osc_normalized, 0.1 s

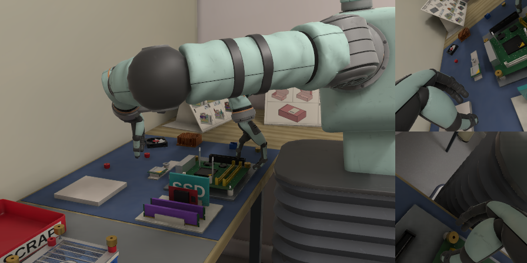R 277 -133 48, 33 -9 -94, -91 25 -34, 45, tips 13 10 105, 20 68 105, 5 68 105. L 497 100 130, 0 0 -100, -35 94 0, 28, tips 13 -19 105, 20 -60 106, 6 -59 105. Base. Camera 82 979 449, 28 -92 -27, -96 -29 0

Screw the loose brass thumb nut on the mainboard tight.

[0.001, -0.002, -0.014, 0.017, 0.136, 0.042, 0.29, 0.000, 0.038, 0.000, 0.000, -0.031, 0.000, 0.000, -0.031, 0.000, -0.002, 0.000, 0.001, 0.000, 0.000, 0.000, 0.31, 0.000, 0.000, 0.000, 0.000, 0.000, 0.000, 0.000, 0.000, 0.000, 0.000, 0.000, 0.000]
